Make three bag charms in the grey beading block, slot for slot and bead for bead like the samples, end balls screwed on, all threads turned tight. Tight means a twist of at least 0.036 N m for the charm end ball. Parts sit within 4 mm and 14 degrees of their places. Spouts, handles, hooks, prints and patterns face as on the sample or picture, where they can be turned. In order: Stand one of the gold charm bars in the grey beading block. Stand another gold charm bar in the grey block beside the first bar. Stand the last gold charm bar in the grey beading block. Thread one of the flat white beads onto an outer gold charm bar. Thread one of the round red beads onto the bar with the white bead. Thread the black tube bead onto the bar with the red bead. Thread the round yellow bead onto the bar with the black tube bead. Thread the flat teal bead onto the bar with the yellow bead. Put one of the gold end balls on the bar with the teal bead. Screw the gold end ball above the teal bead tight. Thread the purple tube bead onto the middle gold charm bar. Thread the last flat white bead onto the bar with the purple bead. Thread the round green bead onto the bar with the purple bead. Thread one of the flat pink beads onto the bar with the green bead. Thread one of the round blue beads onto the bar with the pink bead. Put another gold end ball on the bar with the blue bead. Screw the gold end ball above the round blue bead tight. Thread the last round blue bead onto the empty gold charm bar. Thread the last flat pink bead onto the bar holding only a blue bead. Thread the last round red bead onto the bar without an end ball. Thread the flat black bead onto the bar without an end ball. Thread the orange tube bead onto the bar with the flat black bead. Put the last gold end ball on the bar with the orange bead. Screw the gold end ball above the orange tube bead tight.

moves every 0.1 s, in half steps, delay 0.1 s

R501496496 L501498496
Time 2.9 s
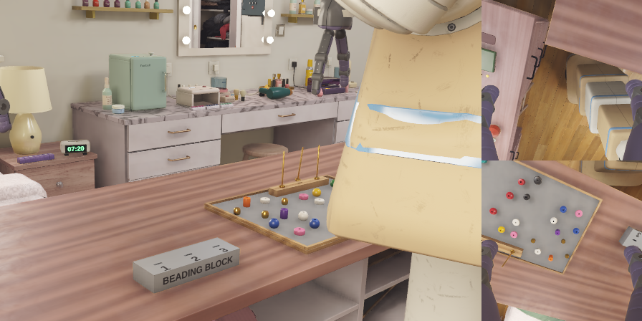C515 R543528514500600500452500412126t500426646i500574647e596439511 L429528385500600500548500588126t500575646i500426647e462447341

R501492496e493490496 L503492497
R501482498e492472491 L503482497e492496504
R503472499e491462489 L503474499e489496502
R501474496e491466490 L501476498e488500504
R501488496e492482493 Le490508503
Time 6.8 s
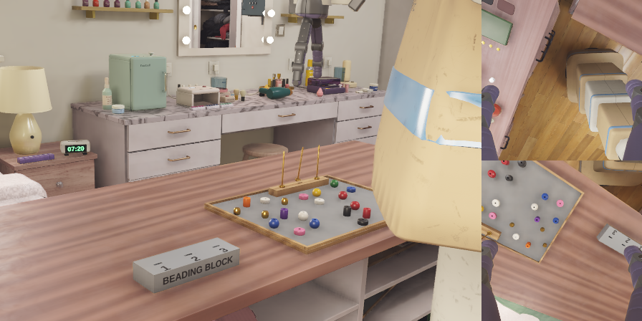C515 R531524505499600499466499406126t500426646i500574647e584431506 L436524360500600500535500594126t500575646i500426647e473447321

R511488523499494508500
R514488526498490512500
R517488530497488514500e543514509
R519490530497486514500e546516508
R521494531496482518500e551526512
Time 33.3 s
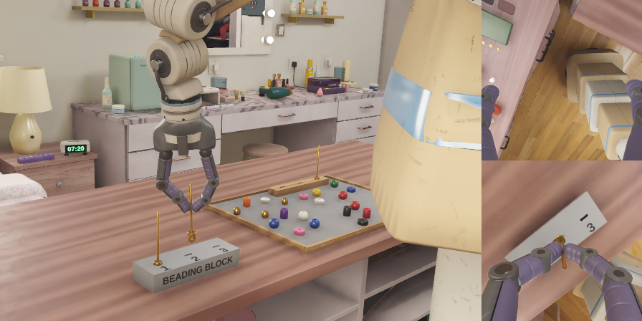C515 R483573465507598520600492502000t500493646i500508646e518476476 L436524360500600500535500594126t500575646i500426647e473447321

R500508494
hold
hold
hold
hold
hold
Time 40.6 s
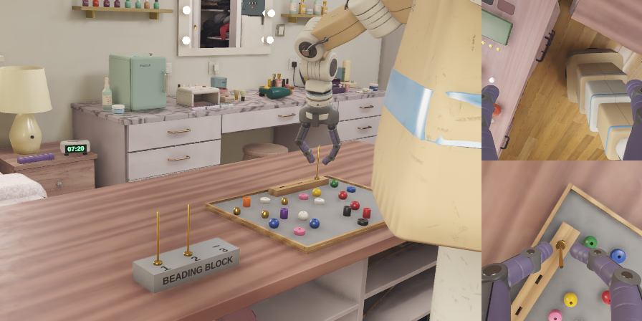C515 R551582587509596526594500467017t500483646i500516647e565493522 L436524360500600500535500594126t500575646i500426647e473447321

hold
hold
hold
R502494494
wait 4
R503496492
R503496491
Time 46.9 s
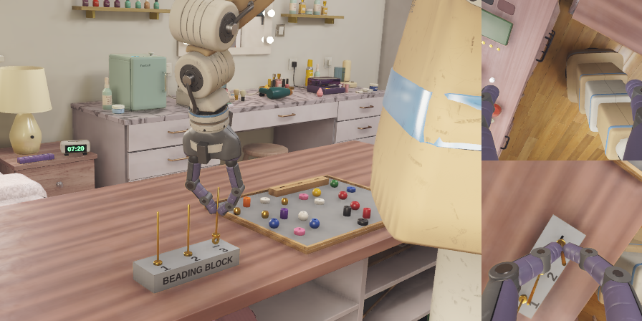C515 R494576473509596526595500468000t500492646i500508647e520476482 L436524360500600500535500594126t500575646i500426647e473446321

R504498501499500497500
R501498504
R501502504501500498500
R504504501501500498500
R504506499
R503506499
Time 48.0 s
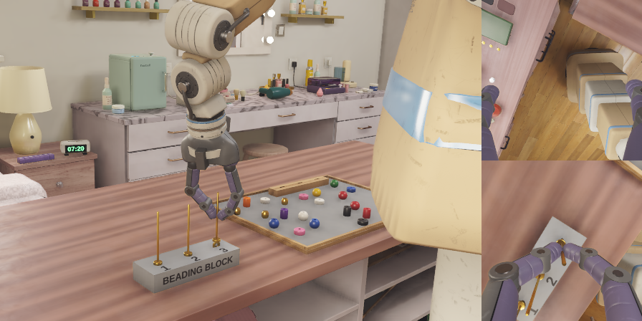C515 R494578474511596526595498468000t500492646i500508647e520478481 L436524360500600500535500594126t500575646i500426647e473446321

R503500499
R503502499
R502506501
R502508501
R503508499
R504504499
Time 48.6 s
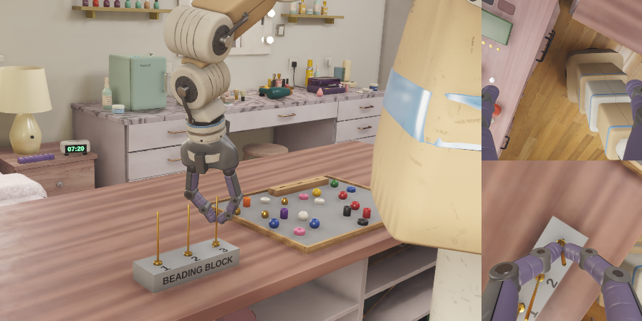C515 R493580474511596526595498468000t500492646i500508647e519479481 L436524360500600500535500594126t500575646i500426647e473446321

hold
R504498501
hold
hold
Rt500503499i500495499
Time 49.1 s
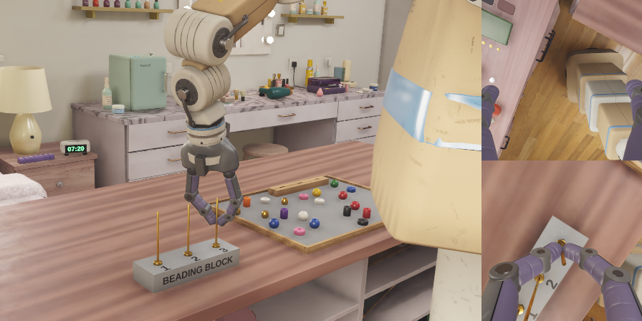C515 R493580474511596526595498468000t500492647i500509647e519480481 L436524360500600500535500594126t500575646i500426647e473446321

Rt500501500i500498500
Rt500499500i500501500
Rt500497500i500503500
Rt500495499i500505499
Rt500484499i500516499
Rt500486500i500513500
Rt500490500i500510500
hold
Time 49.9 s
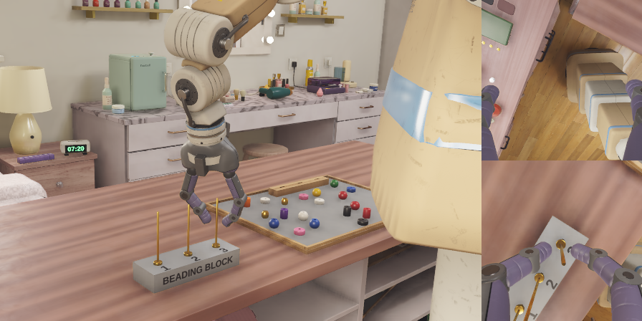C515 R493580474511596526595498468028t500477646i500521647e519480481 L436524360500600500535500594126t500575646i500426647e473446321

Ri500501500
hold
R504492506
R508484513
R513482534499504502500t500501500
R521486554499512504500
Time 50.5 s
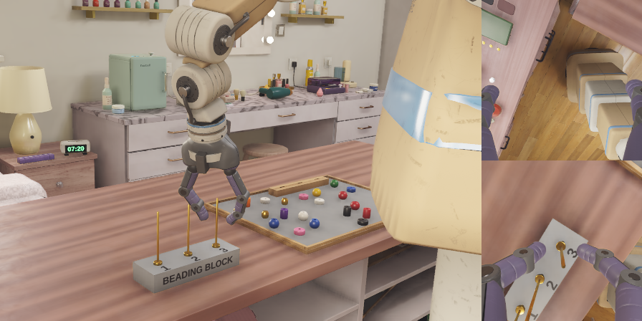C515 R494579475511596526595498468031t500476646i500523647e520479482 L436524360500600500535500594126t500575646i500426647e473446321

R528488580497528509500
R533492597495544515500
R538498607492554516500
R540500608492556516500e573498580
R538502605493556514500
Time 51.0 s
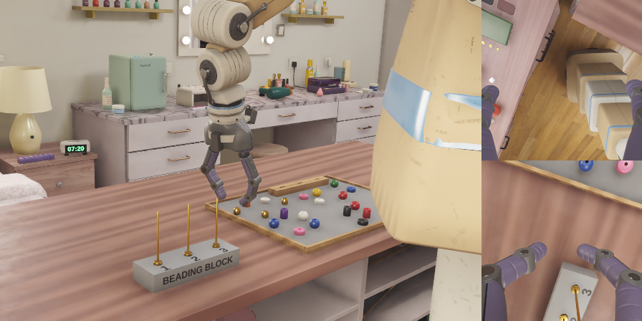C515 R501577496508598519581505441030t500476646i500523647e533477503 L436524360500600500535500594126t500575646i500426647e473446321

R536502607493558514500
R536506607491558512500e570530549
R536506607491558512500
R538510601490554509500
R533512597491552507500
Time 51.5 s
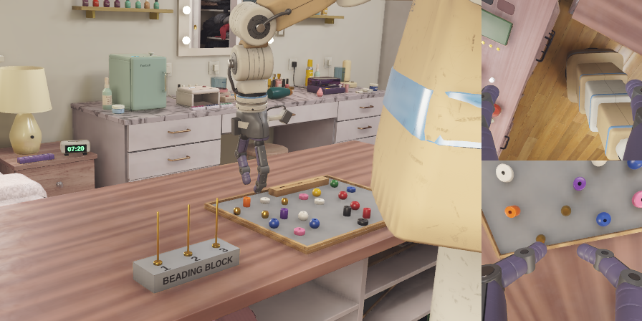C515 R510579525504600508539506408030t500477646i500523647e553481518 L436524360500600500535500594126t500575646i500426647e473446321

R530516587494546506500
R525516571496536505500
R521520554497522503500
R514520537
R508518520
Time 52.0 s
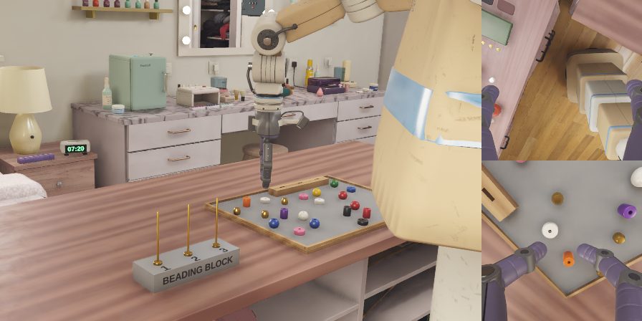C515 R517585548500600499502499400030t500477646i500523647e556489519 L436524360500600500535500594126t500575646i500426647e473446321

R504512506502500501500
R503506499
hold
hold
R504496495
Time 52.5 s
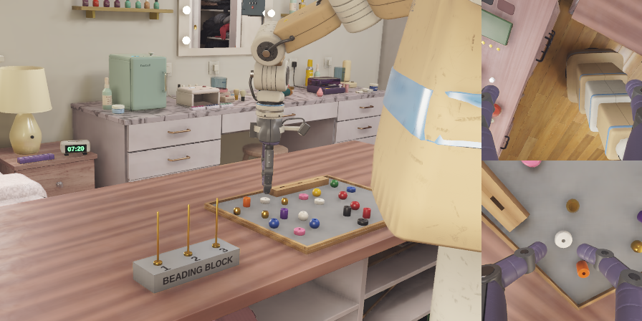C515 R518588550500600500502500400030t500477646i500523647e554491518 L436524360500600500535500594126t500575646i500426647e473446321

hold
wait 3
R502494494
R501494492
R501494492
hold
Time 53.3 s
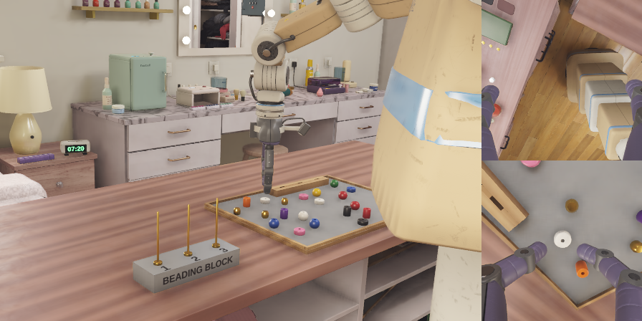C515 R518588550500600500502500400030t500477646i500523647e555490518 L436524360500600500535500594126t500575646i500426647e473446321

hold
R504500495
R504506495
R501516496
R501522496
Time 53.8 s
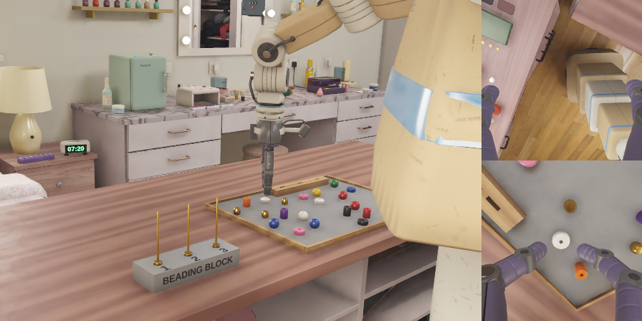C515 R518590550500600500502500400030t500477646i500523647e554492518 L436524360500600500535500594126t500575646i500426647e473446321

R502520494
R504516495
R501510496
R501504496
hold
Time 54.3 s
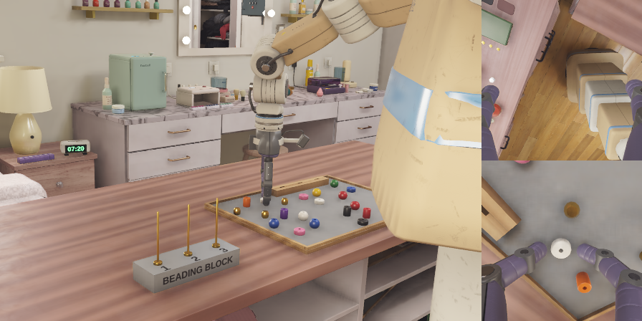C515 R517595550500600500502500400030t500477646i500523647e552496516 L436524360500600500535500594126t500575646i500426647e473446321

hold
R503496497t500505500i500495500
hold
Rt500505500
Rt500504500i500494500
Ri500496499
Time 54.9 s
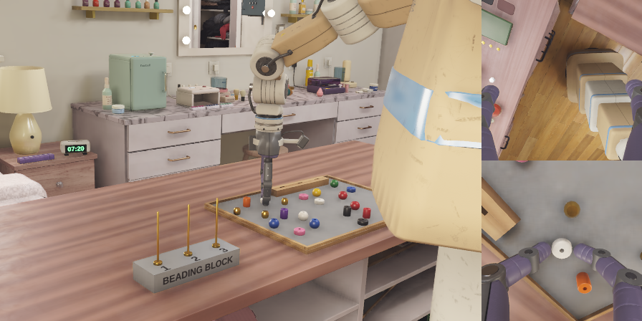C515 R517595550500600500502500400021t500482646i500520647e552496516 L436524360500600500535500594126t500575646i500426647e473446321

Rt500502499i500495498
R503496497t500503499i500494498
R502488494i500495499
R501476492i500496499
R497460480
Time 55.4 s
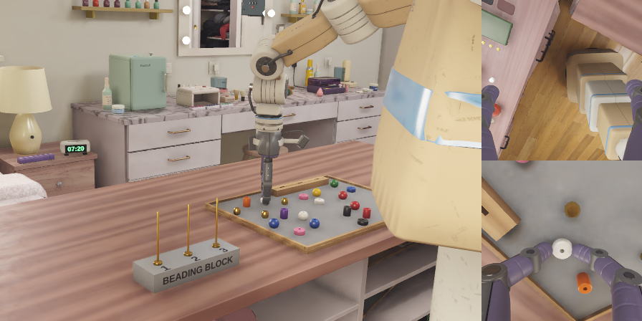C515 R517595550500600500502500400018t500483646i500518646e552495516 L436524360500600500535500594126t500575646i500426647e473446321

R490450464500496500500
R478444443500488500500
R468444425500482500500
R463450414500476500500e484462496
R459454407498474499500
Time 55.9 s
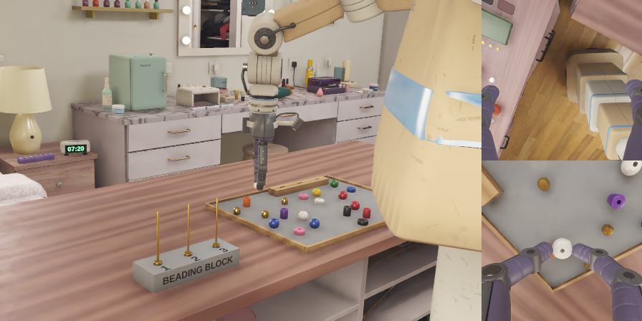C515 R511581537499600501512501401018t500483646i500518647e556483519 L436524360500600500535500594126t500575646i500426647e473446321

R456458403499472497500
R458464404499472497500
R459466402500472500500
R457468401500472500500
R455470401498472499500
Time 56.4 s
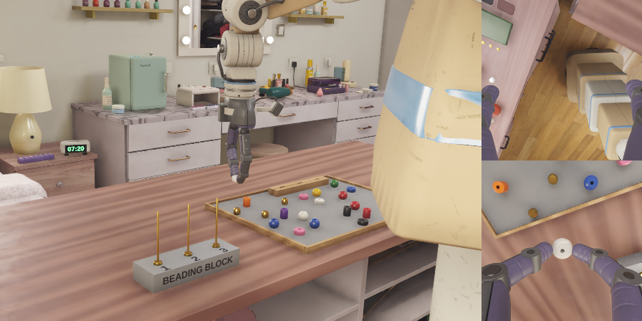C515 R499572512500600501537501407018t500483646i500518647e547478514 L436524360500600500535500594126t500575646i500426647e473446321

R454470398498472499500
R456472399500470500500e439484446
R455472401500472500500e439482440
R457474401498472499500e441482434
R457476401497472501500e443488428
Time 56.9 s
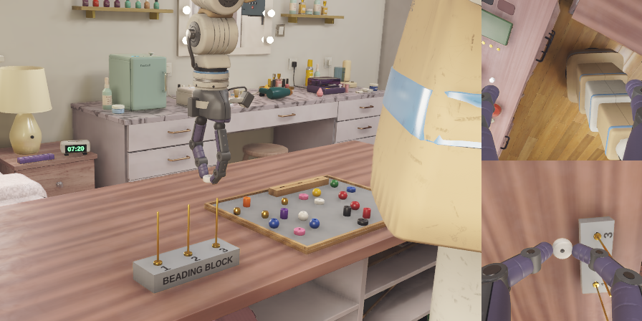C515 R487565485500600501560500420018t500483646i500518647e531473500 L436524360500600500535500594126t500575646i500426647e473446321

R456478403499472502500
R457480406499474502500
R463486419500480500500
R470490430500486500500
R478498443499492502500
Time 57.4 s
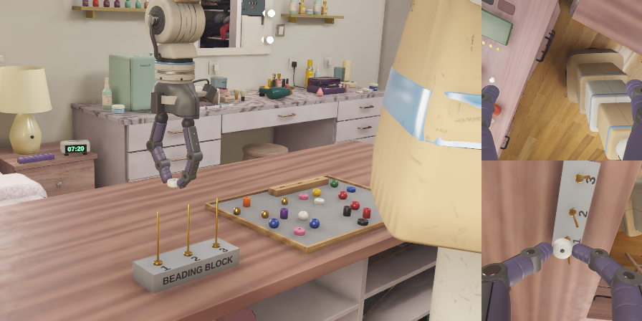C515 R476561463500600500576500435018t500483646i500518647e522471484 L436524360500600500535500594126t500575646i500426647e473446321

R483504458
R490506475
R498508489
hold
R504500501
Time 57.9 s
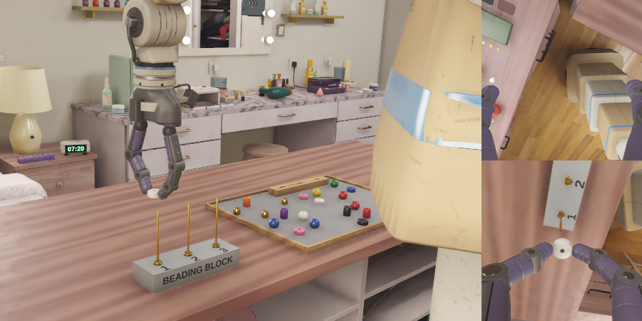C515 R471563453500600500578500437018t500483646i500518647e517473474 L436524360500600500535500594126t500575646i500426647e473446321

hold
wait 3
R506498502
R507500505
hold
R505498504
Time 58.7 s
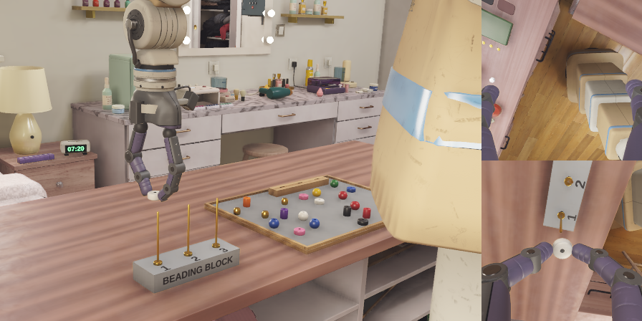C515 R471563453500600500578500437018t500483646i500518647e518473475 L436524360500600500535500594126t500575646i500426647e473446321

hold
hold
R506502502
R507508505
R506514506
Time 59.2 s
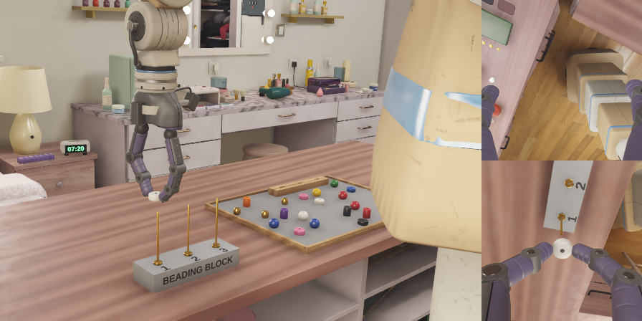C515 R471564454500600500578500437018t500483646i500518647e518474476 L436524360500600500535500594126t500575646i500426647e473446321

R506516506
R507514505
R506512502500500500500
R504510501
R502508501
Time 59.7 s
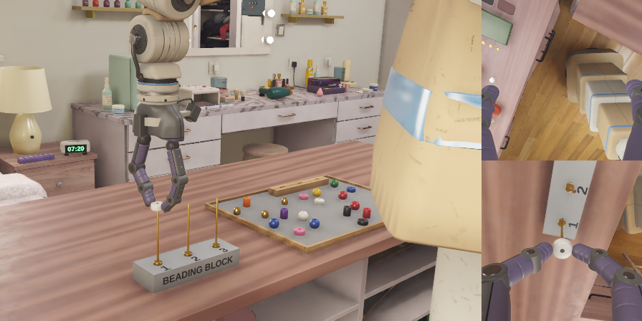C515 R472568455500600500578500437018t500483646i500518647e518476476 L436524360500600500535500594126t500575646i500426647e473446321

R504506501
R504508499
R504514499
R504518501
R504522501
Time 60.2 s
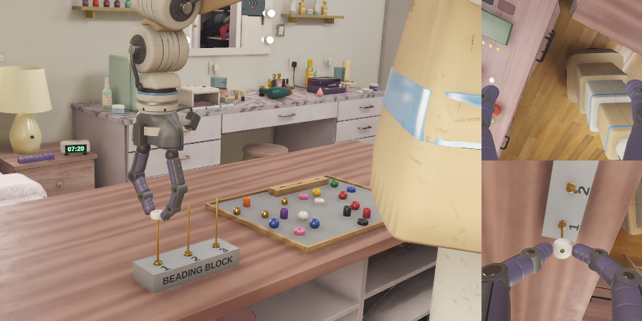C515 R472571455500600500578500437018t500483646i500518647e517479475 L436524360500600500535500594126t500575646i500426647e473446321

R504528499
R504534499
R504536501
R504538501
R504538501
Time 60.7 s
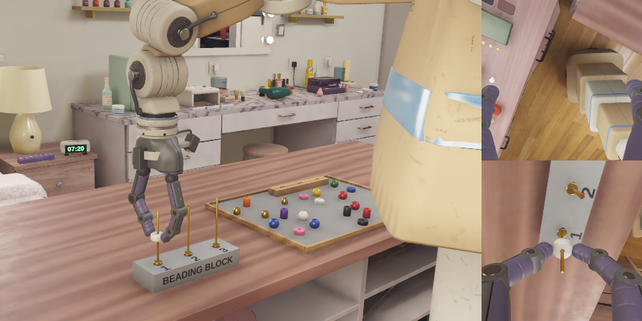C515 R472581455500600500578500437018t500483646i500518647e517485474 L436524360500600500535500594126t500575646i500426647e473446321

R504532499
R504524499
R504516499
R504510501
hold
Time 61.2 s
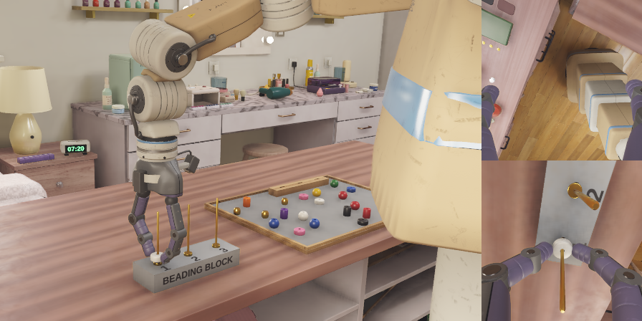C515 R472589455500600500578500437018t500483646i500518647e517491471 L436524360500600500535500594126t500575646i500426647e473446321

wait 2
Rt500502500i500498500
Rt500501500i500499500
Rt500498500i500502500
Rt500495500i500504500
Ri500505500
Rt500496500i500503500
hold
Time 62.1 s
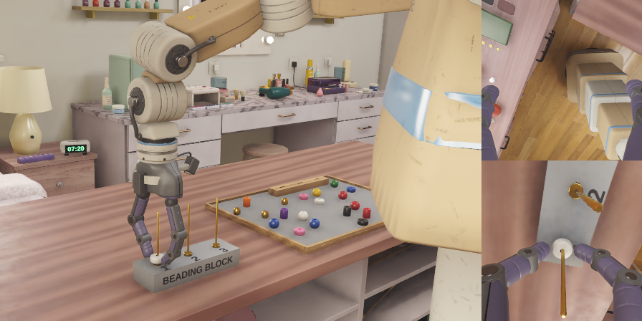C515 R472589455500600500578500437026t500479646i500521647e517491471 L436524360500600500535500594126t500575646i500426647e473446321

hold
R504492499
R506484500
R506468502
R507448505500502500500
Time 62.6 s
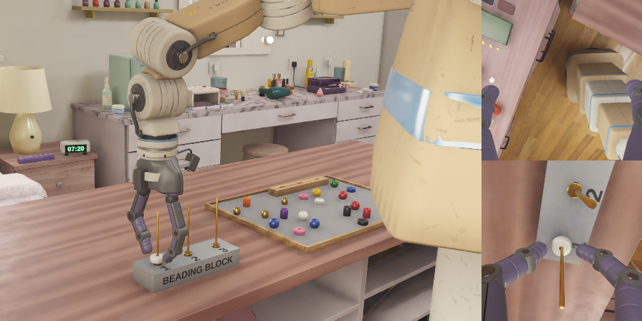C515 R472586455500600500578500437029t500477646i500522647e517489473 L436524360500600500535500594126t500575646i500426647e473446321

R513428511498508499500
R522414523499518497500
R534410536499526497500
R547416551497534497500e533440563
R559430566498538495500e543440569
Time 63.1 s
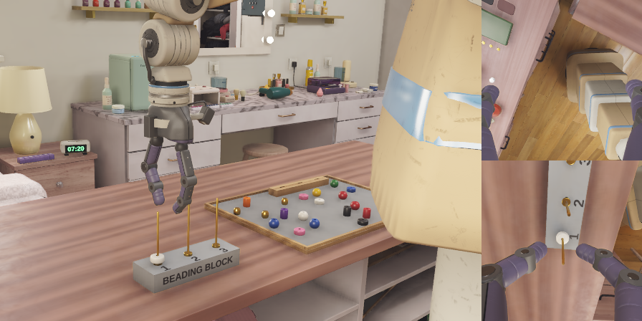C515 R478565462500600499565499424029t500477646i500523647e522474487 L436524360500600500535500594126t500575646i500426647e473446321

R566448575498540495500e553446570
R573468582498540495500e561466573
R576480585496540494500
R574494584498540493500
R575500587498540493500
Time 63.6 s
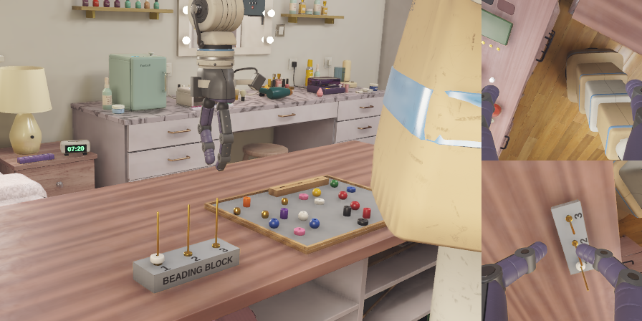C515 R496557484503600496533495406029t500477646i500523647e540467507 L436524360500600500535500594126t500575646i500426647e473446321

R574508582498540495500
R573514580499538496500
R573518582500538494500
R573520582500538494500e561514531
R570522578500538494500
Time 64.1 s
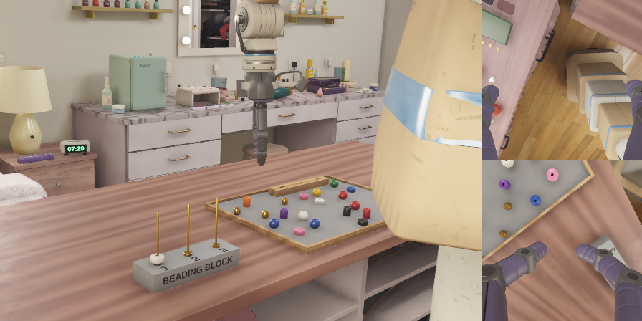C515 R513561504505600493501493400029t500477646i500523647e556470518 L436524360500600500535500594126t500575646i500426647e473446321

R571524581500540494500
R571526581500540494500
R571528579500538494500
R570526576503538492500
R570528578503540492500
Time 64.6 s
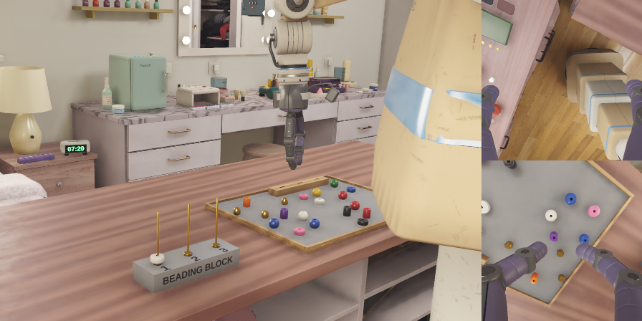C515 R534569528508599490462494408029t500477646i500523647e575477525 L436524360500600500535500594126t500575646i500426647e473446321

R570530578503540492500
R568530578503538492500
R568530578503536492500
R566532575502536494500
R561532567504530495500
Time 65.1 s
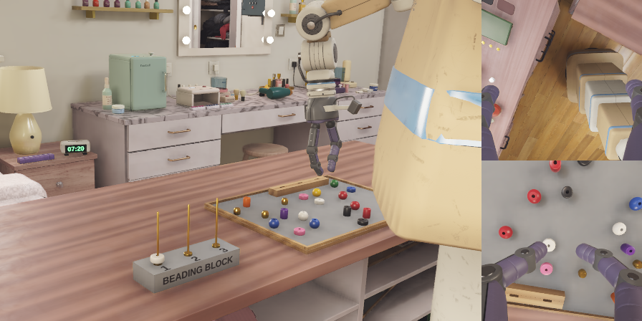C515 R552578549511598486432497427029t500477646i500523647e578483526 L436524360500600500535500594126t500575646i500426647e473446321

R551530559503520497500
R542528547503510497500
R532526535503504499500
R522520521
R512514509
